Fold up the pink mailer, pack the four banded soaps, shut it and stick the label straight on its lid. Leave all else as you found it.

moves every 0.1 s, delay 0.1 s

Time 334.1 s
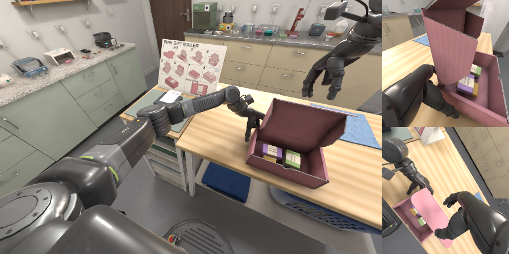C547 R595560335495585448508552585068t515506625i523588626m506589626r490540567l479540560e605535266 L571614339519579442405500469096t515512623i524395624m507394625r490460566l479461559e467577327 E524544

R498528497497500500500
R493520485506500499500
R490511476512500498500
R487512470515500498500
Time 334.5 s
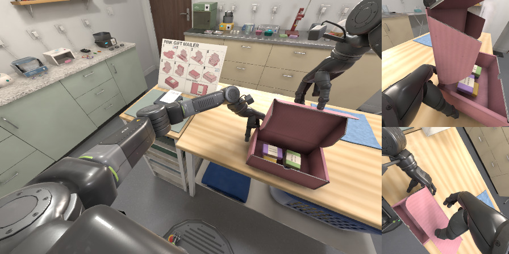C547 R594569333495584446508554584068t515505625i523588626m506589626r490540567l479540560e604540267 L571614338519579442405500469096t515512623i524395624m507394625r490460566l479461559e467577327 E524544

R484515466517500498500e541522456
R485515469517501499500
R488512476516500499500
R491508482515500500500
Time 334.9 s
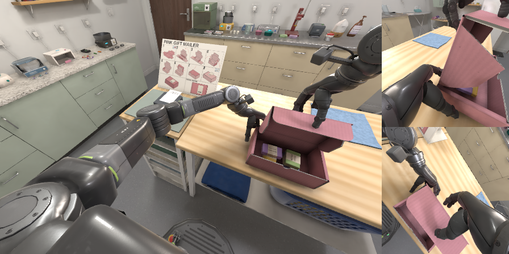C547 R589574324497593463509537592068t515505625i523588626m506589626r490540567l479540560e619547253 L570613339519579442405500469096t515512623i524395624m507394625r490460566l479461559e467577327 E524544

R492508485514500499500
R493509486514500499500
R494510487514500499500
R494511487513500499500
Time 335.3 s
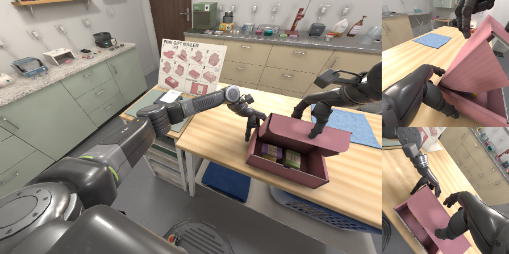C547 R586578318499599483509517598068t515505625i523588626m506589626r490540567l479540560e625552242 L571613339519579442405500469096t515512623i524395624m507394625r490460566l479461559e467577327 E524544

R494512488513500499500
R494516487514500499500
R494521486517500499500
R495524487518500498500
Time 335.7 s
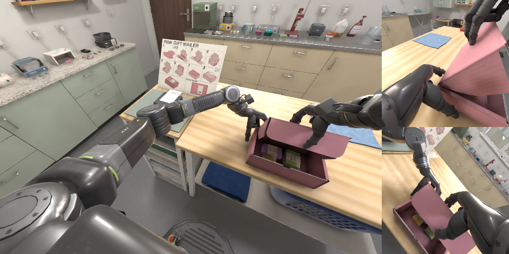C547 R585583315500600499510501600068t515505624i523588626m506589626r490540567l479540560e629557232 L571613339519579442405500469096t515512623i524395624m507394625r490460566l479461559e467577327 E524544

R496526490517500498500
R498524494515500499500t500503500r499500501
R498521496513500499500
R498518497510500499500
